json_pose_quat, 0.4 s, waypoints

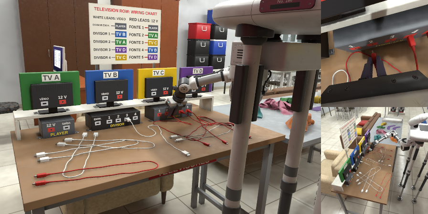R 825 -72 47, 51 0 -86, 0 -100 0, 12. Base. Camera -399 771 467, 82 -52 -25, -53 -85 3
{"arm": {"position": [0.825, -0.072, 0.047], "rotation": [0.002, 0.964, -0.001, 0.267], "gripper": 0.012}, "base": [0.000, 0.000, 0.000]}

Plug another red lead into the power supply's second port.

{"arm": {"position": [0.837, -0.076, 0.049], "rotation": [0.002, 0.964, -0.002, 0.267], "gripper": 0.000}}
